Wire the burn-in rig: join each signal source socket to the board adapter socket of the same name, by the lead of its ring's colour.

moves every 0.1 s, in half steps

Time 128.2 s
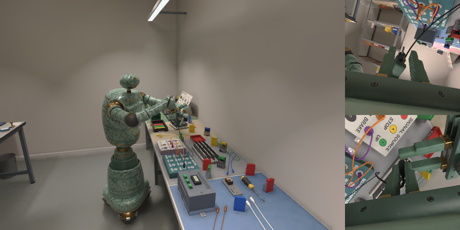C516 R510625614529589535526458587010e433600564 L509629617473541413596511476026e495618730

R493502501498500499500 L516474558
R463514499487502499500 L526468580
R428530494477502498500 L530472590502500501500
R406548488465502500500 L535482603509500500500
R405566486458502501500 L541494613521498498500e503464576
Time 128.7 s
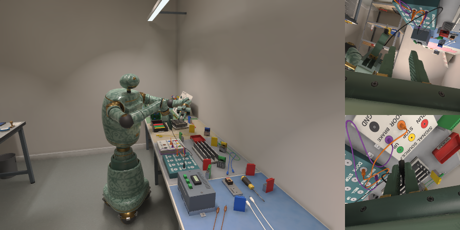C516 R494634612531594515527476593010e425600559 L517623641475545415597512477026e497616747

R427586487457502503500 L549502621528498497500e501452571
R452600489461502504500 L550506622533498495500
R474596495475502502500 L550508622539496496500
R489578500489500500500 L550508623541494497500
R496556500496500500500 L549508625542494495500
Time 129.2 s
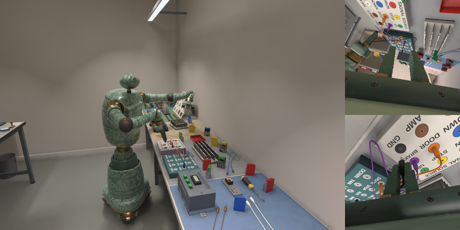C516 R485658610529595492529499596010e424607559 L530625673480571433598514486026e496604763

R500536500 L550508628545494494500
R499516502 L550508628545492492500e493450521
R497504501 L551506626546492490500e493452515
L551504626545492492500e491462511
L550506628544490491500e497470507
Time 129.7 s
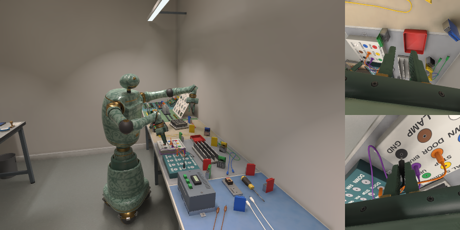C516 R485661610529595491529500596010e424610559 L544627707489593465599511498026e493592769

L552506629542490490500e494474508
L550504628540492489500
L549500625535494490500
L546500617532494492500
R500500500 L536500591524494495500
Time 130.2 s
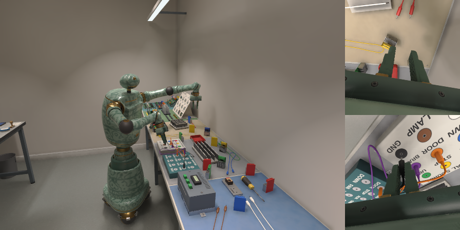C516 R485661610529595491529500596010e424610559 L556628740498600495600502507026e492588771

L524500563515496496500
L513500534
hold
L499498502503500499500
hold
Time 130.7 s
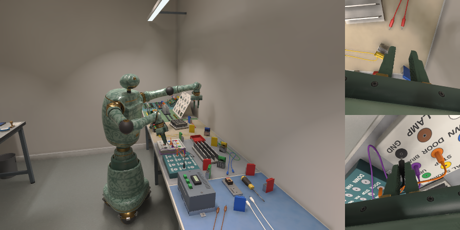C516 R486661610529595491529500596010e424610559 L559628746500600500600500508026e492588770

hold
R500508500
R502518501 L500500500
R502520501
R500516500
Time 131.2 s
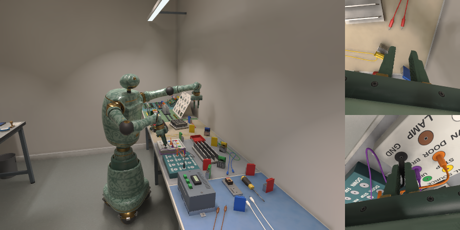C516 R486665610529595491529500596010e424612559 L559628746500600500600500508026e492588770

R500508500
hold
R497502501
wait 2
R497506501
R500512500
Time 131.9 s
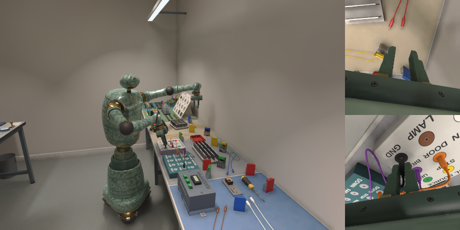C516 R486665610530595491529500596010e424613559 L559628746500600500600500508026e492588770

R500526500
R500536500501500503500
R500532500
R500524500503500503500
hold
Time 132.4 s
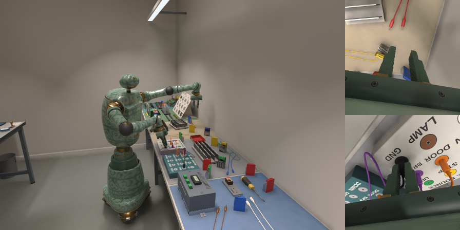C516 R486668610530595491529500596010e424614560 L558628746500600500600500508026e492588770

hold
R497510501501500503500
R497500501500500500517
R497496501
hold
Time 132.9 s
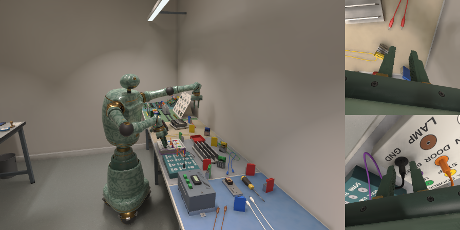C516 R486668610530595491529500596027e424614560 L559628746500600500600500508026e492588770

hold
R500492500 L500504500
R497456501 L500536500
R496412500 L500572500
R495384502500496500500 L501598503
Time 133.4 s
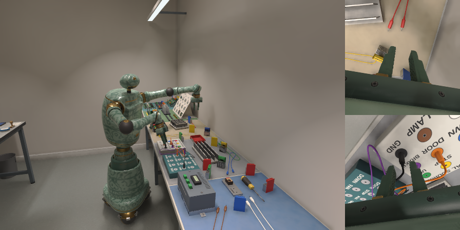C516 R486658610530595491529500596027e424608559 L559636746500600500600500508026e492592771

R493374506499492502500 L502608501
R478378525499486502500 L501610498
R461390548499484502500 L500604500
R446406566500484500500 L500584500
R439426576500484500500 L500560500e496522498
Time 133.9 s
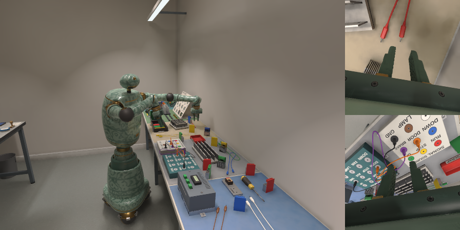C516 R478628619531595495518500598027e426588560 L560664746499600500600501508026e492606772

R447468568499488502500 L500532500
R461504553
R480514530502498501500
hold
R497500501
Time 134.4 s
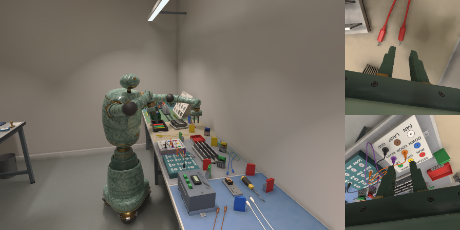C516 R470625631531595496512500599027e430582565 L560668746500600500600500508026e492607772

hold
L497504501
L494536504
L489568504501500498500
L491568505
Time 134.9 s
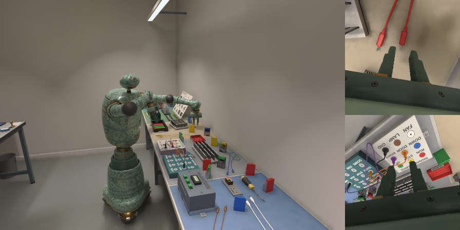C516 R469625631531595497512500599027e430582565 L559676746500600500600500508026e492611772

L497548503
L498524499
L498508499500500500474
hold
hold
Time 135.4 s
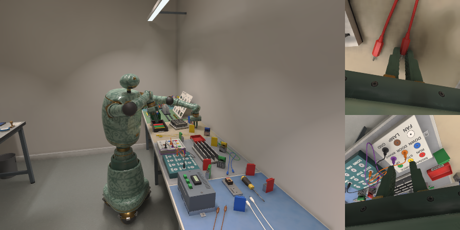C516 R469625631531595497512500599027e430582565 L558682747500600500600500508011e491614772

hold
L499492502
L499456506
L500416515
L499396532
L498392548501500498500
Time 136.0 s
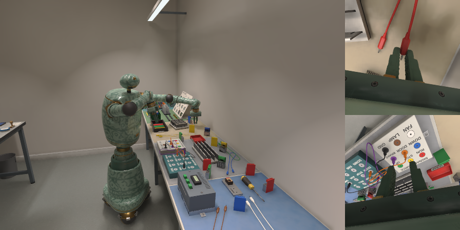C516 R469625631531595497512500599027e430582565 L558668750501600500600499508011e490607776

L502392558508508493500e484448536
L503394565518518484500e479448541
L505394570531526475500
L508394574540530470500
L510392570545532468500
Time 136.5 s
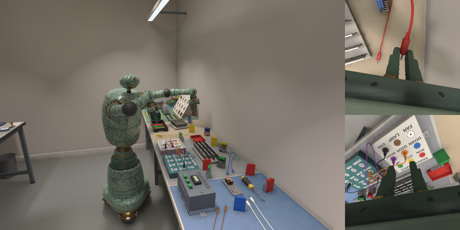C516 R469625631531595497512500599027e430582565 L560639768520596519598482488011e483596788

L511386568552536467500
L510382561559536467500
L510378555564532470500
L510374546565528472500
L509370535566526475500
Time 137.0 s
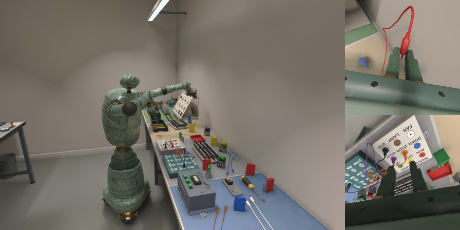C516 R469625631531595497512500599027e430582565 L562606784556565552580474446011e476591797

L505366522567520478500e490482508
L503368508562516480500e496478498
L502376501553512484500e500480496
L502390501543506488500e501480492
L502414501527504493500
